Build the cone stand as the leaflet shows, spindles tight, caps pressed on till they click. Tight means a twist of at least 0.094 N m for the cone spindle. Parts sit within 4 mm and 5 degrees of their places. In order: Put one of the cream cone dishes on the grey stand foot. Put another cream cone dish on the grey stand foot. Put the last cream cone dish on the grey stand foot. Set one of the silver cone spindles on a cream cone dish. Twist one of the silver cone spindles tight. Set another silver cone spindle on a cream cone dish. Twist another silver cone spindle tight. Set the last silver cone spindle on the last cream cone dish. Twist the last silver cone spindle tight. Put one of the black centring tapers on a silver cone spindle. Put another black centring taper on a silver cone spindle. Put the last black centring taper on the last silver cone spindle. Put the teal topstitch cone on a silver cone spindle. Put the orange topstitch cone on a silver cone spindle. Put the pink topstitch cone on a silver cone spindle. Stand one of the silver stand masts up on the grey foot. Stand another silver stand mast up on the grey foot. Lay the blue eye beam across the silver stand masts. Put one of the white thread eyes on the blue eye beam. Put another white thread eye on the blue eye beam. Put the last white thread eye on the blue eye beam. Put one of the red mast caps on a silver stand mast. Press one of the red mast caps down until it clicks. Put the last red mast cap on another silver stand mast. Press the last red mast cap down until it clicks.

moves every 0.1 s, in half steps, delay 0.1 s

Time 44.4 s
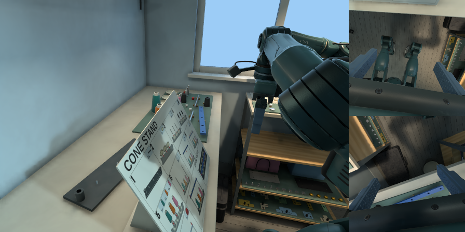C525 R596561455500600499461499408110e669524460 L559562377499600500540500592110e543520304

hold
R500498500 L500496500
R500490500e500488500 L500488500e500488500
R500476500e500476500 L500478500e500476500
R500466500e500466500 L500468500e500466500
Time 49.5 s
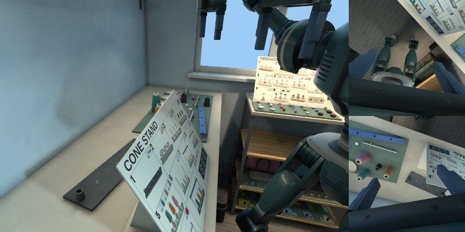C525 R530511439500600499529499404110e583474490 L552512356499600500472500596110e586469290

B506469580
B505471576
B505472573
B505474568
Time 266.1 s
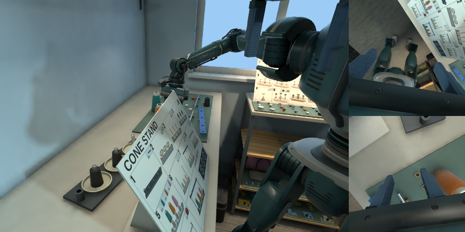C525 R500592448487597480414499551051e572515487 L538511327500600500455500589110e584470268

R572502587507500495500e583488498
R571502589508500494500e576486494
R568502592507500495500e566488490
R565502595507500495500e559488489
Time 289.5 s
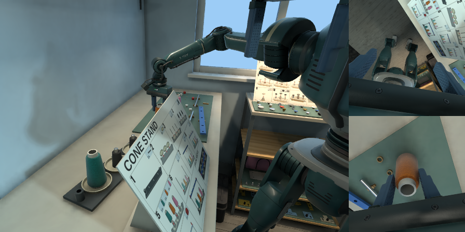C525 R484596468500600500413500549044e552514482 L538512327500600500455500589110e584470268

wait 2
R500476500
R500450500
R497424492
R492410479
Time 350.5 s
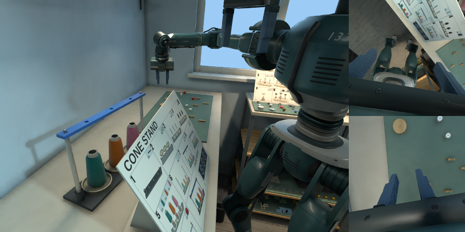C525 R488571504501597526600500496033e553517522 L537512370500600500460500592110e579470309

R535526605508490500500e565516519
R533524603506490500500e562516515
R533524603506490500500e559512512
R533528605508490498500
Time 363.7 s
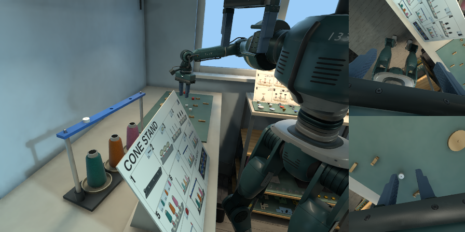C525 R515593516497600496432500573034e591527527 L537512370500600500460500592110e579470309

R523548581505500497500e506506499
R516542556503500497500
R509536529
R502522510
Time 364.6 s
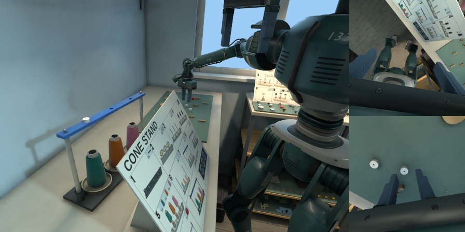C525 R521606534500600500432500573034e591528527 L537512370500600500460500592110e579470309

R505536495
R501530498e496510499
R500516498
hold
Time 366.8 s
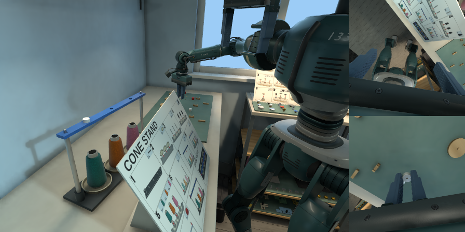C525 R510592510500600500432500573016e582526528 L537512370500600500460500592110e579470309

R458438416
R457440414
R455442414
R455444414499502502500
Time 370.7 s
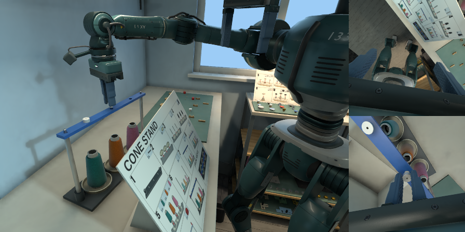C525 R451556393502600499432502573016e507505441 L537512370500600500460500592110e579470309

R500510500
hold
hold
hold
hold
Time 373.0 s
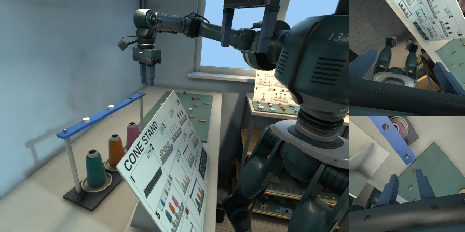C525 R477553436501600499432501574034e520503493 L537512370500600500460500592110e579470309

R555532593
R554536591
R554540591
R552542590
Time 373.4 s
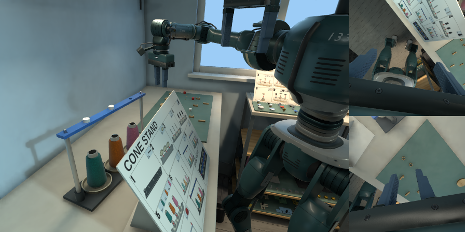C525 R489560456501600500432501573034e535510511 L537512370500600500460500592110e579470309

R552546590
R551550586
R549552587
R549554587502500500500e592532528
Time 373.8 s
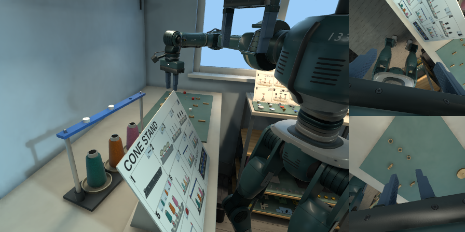C525 R500571475501600499432501573034e554518522 L537512370500600500460500592110e579470309

R551556584e594534521
R550556582
R548558581
R548562581
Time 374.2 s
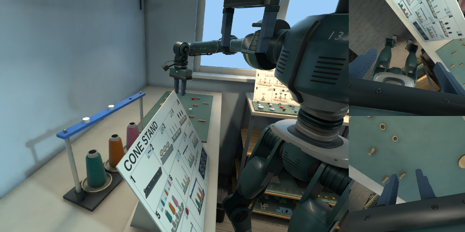C525 R510583493501600500432501573034e574525527 L537512370499600500460500592110e579470309

R548562581e574512500
R547562579e569512497
R546560575e556508494
R543558570e548504494
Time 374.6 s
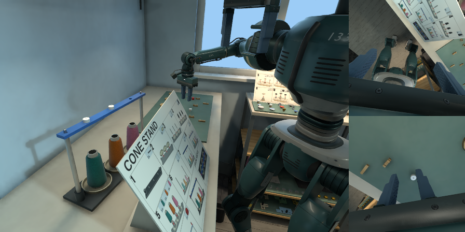C525 R520596510500600500432501574034e590527527 L537512370500600500460500592110e579470309

R529550548e526504495
R515540525e510506498
R504522509
hold
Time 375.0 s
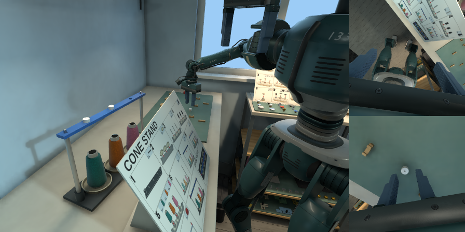C525 R525606518500600500432500574034e596528526 L537512370500600500460500592110e579470309

hold
hold
R500500500
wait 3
R503516495
R506532492
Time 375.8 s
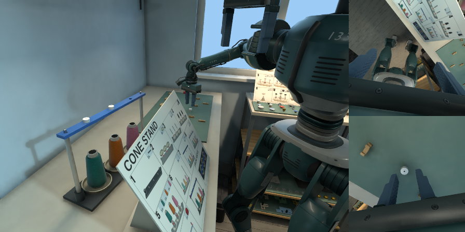C525 R525607518500600500433500574034e596528526 L537512370500600500460500592110e579470309

R505534495
R501528498
R500518498500498500500
hold
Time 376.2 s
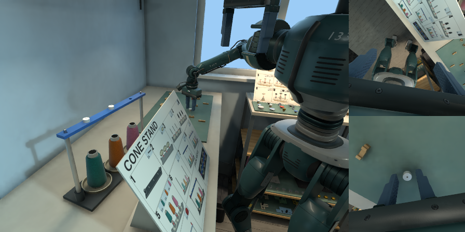C525 R526614517500600500433500574034e595529526 L537512370500600500460500592110e579470309

R500500500
R500498500500500500475
hold
hold
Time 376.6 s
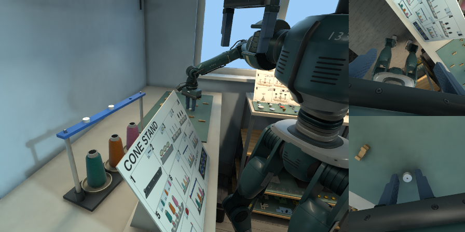C525 R526614517500600500432500573032e594529527 L537512370500600500460500592110e579470309

hold
hold
hold
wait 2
R493482489e502504500
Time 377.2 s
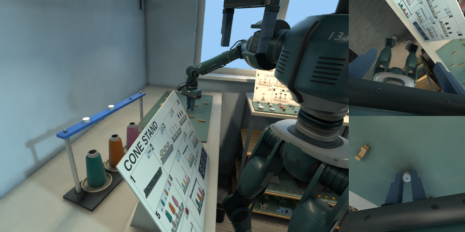C525 R526614517500600500432500573016e594529527 L537512370500600500460500592110e579470309

R485462475e498502500
R469450452e478496504
R455446431500502500500e454494506
R449440422e439490505
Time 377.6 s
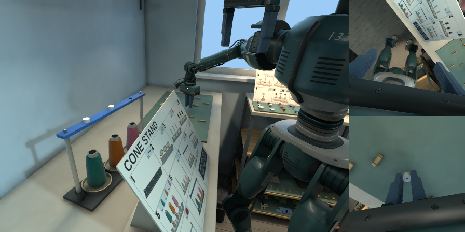C525 R523607512500600500432500573016e592529527 L537511370500600500460500592110e579470309

R449438420500500500500e433492503
R449436420e428490500
R449434422e425488497
R451432424
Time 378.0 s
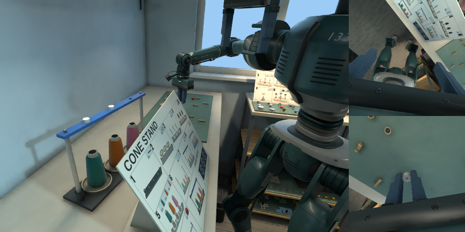C525 R511592493500600500432500573016e578527527 L537512370500600500460500592110e579470309

R451432424499500502500
R451434424
R451432422
R449434422
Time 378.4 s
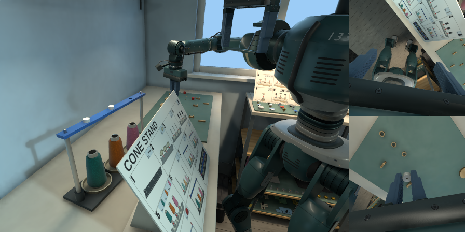C525 R502579479500600500432500573016e561522525 L537512370499600499460500592110e579470309

R449434420
R450438420
R450438420
R448442418e427452442
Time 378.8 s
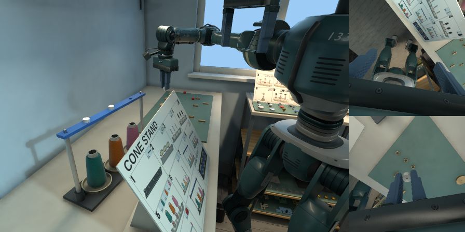C525 R491565462500600500432500573016e542513516 L537512370499600499460500592110e579470309

R448448416e429448432
R445454413e433452424
R444462411e438460419
R443470407e442466412
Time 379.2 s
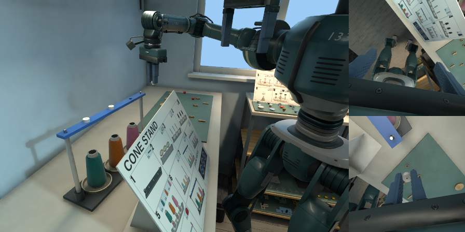C525 R478552442500600500432500573016e527503502 L537512370500600499460500592110e579470309

R443480407e447474406
R444492409e453484405
R448504416e460494409
R460518440e475502434
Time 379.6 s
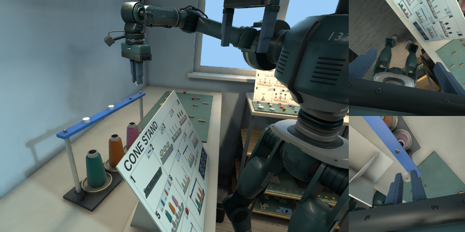C525 R466548422501600501432500573016e515497482 L537511370499600500460500592110e579470309

R476524465
R491516488
R498506499
hold
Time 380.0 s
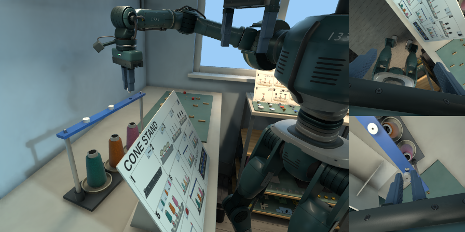C525 R462552415500600500432500573016e511498471 L537512370500600500460500592110e579470309

hold
R500514502499500496500
R500528502499500494500
R500528502
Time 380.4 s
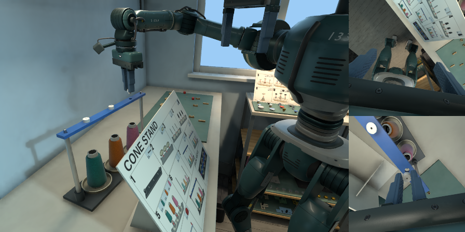C525 R462554415501600500432501573016e511498471 L537512370499600500460500592110e579470309

R500520500500500498500
R500516500
R500514500
R500510500
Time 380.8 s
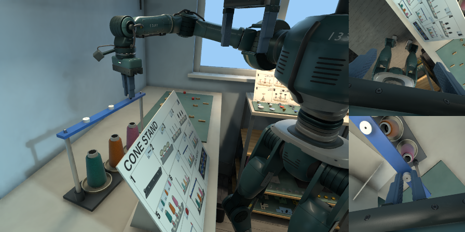C525 R462558416503600499432502573016e510501471 L537512370500600500460500592110e579470309

hold
hold
hold
R500500500500500500511
hold
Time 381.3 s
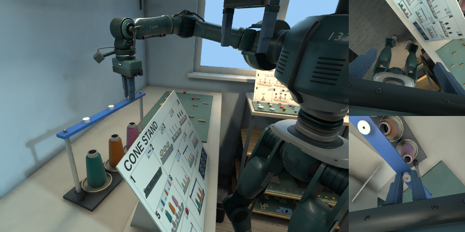C525 R462559416503600499432502573016e510501471 L537512370500600500460500592110e579470309

hold
hold
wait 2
R500476502
R502452510500502500508
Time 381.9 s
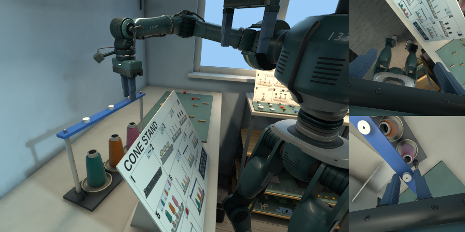C525 R462559416503600499432502573027e510501471 L537512370500600500460500592110e579470309

R511446536499508502500
R521458565499516504500
R528488586497520505500
R531516595497522505500
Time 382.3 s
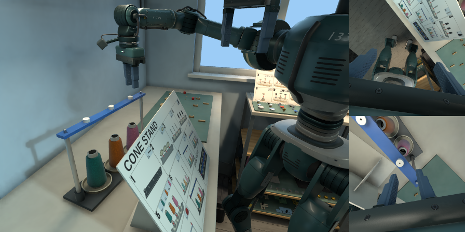C525 R464549423501600499437502577035e514498479 L537512370500600500460500592110e579470309

R532530599497524505500
R532532601498524507500
R532530601498522507500
R532530599497522505500
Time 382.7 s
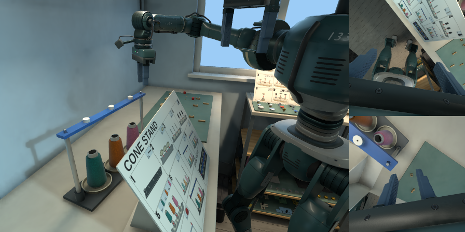C525 R470553441497600497449501586035e525503500 L537512370500600500460500592110e579470309

R532532599497522505500
R532532599498522507500
R534530601500524506500
R534530601500524506500
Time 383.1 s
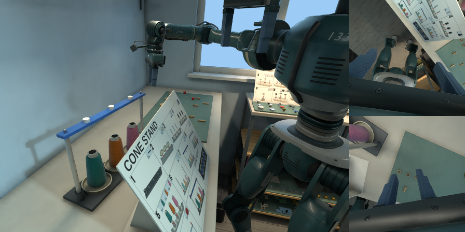C525 R478561465490599495466501594035e541512515 L537512370500600500460500592110e579470309

R532532601500522506500
R532532601500522506500e582542531
R532532601500522506500e580546523
R534532601500522506500e581546516
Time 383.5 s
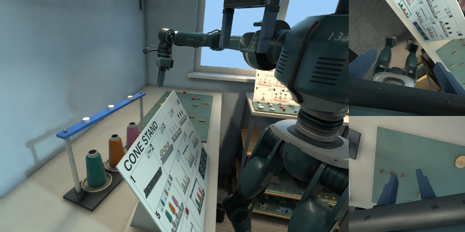C525 R485568487485599496482501598035e559521524 L537512370500600500460500592110e579470309

R534530601501524506500
R532530601501524506500
R533532603502522508500
R535532603502522508500e562526499
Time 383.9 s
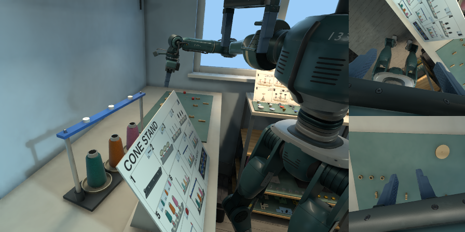C525 R492575508480598499500501600035e575529527 L537512370500600500460500592110e579470309

R534530601502524508500e557526496
R532530599501522506500e546520494
R533530603503522505500e540516494
R535530603504522507500e535516493
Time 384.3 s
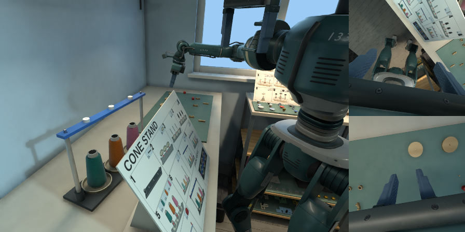C525 R499582530475597504516501599035e587534526 L537512370500600500460500592110e579470309

R535532603504524507500e531512494
R534530601502524508500e521512495
R535530603504522507500e513514495
R532530601504522507500e507514494
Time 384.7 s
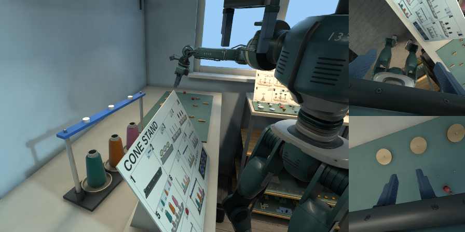C525 R506588552471595510533500594035e594537525 L537512370500600500460500592110e579470309

R535532603504524507500e499512496
R535530603506524507500e491512498
R534530601506522507500
R532530599506522507500
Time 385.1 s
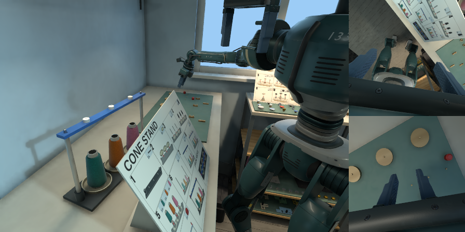C525 R513595574468593518549500587035e594540524 L537512370499600500460500592110e579470309

R531528597505522505500
R529526590503520505500
R520528561503514505500
R509528535503508503500
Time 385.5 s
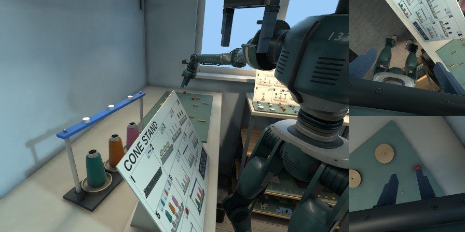C525 R520601592468592524561500580035e586540524 L537512370499600500460500592110e579470309

R502518514
hold
hold
hold
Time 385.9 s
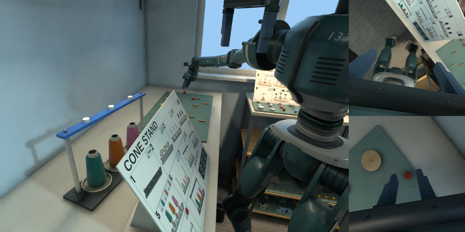C525 R522606599468591527565500576035e582541524 L537512370500600500460500592110e579470309

R498516500
R498534499
R498540499
R500532500
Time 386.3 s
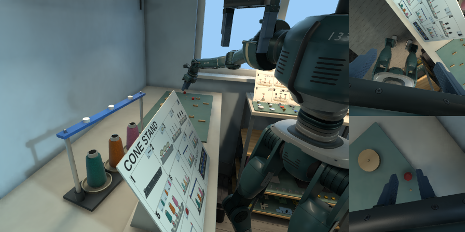C525 R521611599468591527565500576035e580543523 L537512370500600500460500592110e579470309

R502518500
hold
hold
R500500500500500500465
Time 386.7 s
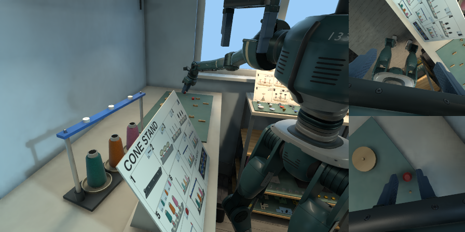C525 R521614599468591527565500576035e578544523 L537512370500600500460500592110e579470309

hold
hold
hold
hold
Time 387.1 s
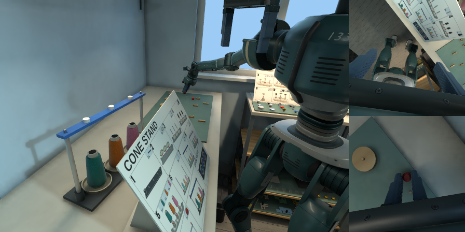C525 R521614599468591527565500576017e578544523 L537512370500600500460500592110e579470309

hold
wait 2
R493482489500496498500e515500500
R485464473500492498500
R472454447499486496500
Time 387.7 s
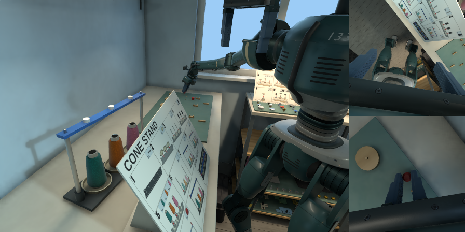C525 R520611597468591527563500578016e579545523 L537512370500600500460500592110e579470309

R460454426499480494500
R453452413499476494500
R451452407497476495500e521486503
R451452407497474495500e509488504
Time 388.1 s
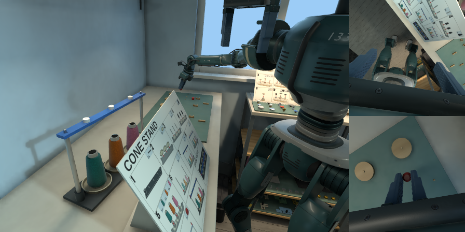C525 R512601581468592522551498586016e588541524 L537512370500600500460500592110e579470309

R453452407497474495500e501484506
R455454404497474495500e497486505
R455452404497474495500e489486505
R457454404497472495500e485488504
